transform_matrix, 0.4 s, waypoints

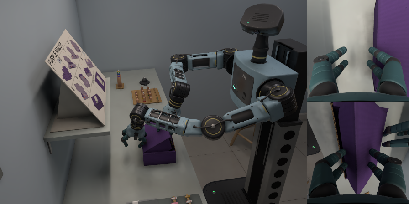R 479 -8 882, 35 -2 -94, 94 -6 35, 51, tips 19 -34 131, 19 33 131, -19 33 131, -19 -34 131. L 636 11 840, 15 -35 -92, -98 8 -19, 48, tips 19 32 131, 19 -33 131, -19 -32 131, -19 30 131. Base. Camera 665 1026 1620, -11 -87 -49, -99 15 -4
right matrix: 0.066 0.936 0.347 0.479 0.998 -0.062 -0.024 -0.008 -0.001 0.347 -0.938 0.882; gripper: 0.051; thumb: 0.019 -0.034 0.131; index: 0.019 0.033 0.131; middle: -0.019 0.033 0.131; ring: -0.019 -0.034 0.131
left matrix: -0.139 -0.978 0.153 0.636 -0.932 0.078 -0.354 0.011 0.335 -0.192 -0.923 0.840; gripper: 0.048; thumb: 0.019 0.032 0.131; index: 0.019 -0.033 0.131; middle: -0.019 -0.032 0.131; ring: -0.019 0.030 0.131
base: 0.000 0.000 0.000

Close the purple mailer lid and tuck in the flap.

right matrix: 0.067 0.879 0.471 0.476 0.998 -0.059 -0.032 -0.008 0.000 0.472 -0.881 0.862; gripper: 0.035; thumb: 0.019 -0.030 0.130; index: 0.019 0.032 0.131; middle: -0.019 0.032 0.131; ring: -0.019 -0.030 0.130
left matrix: -0.137 -0.979 0.153 0.636 -0.932 0.075 -0.355 0.010 0.335 -0.192 -0.922 0.839; gripper: 0.049; ring: -0.019 0.036 0.131
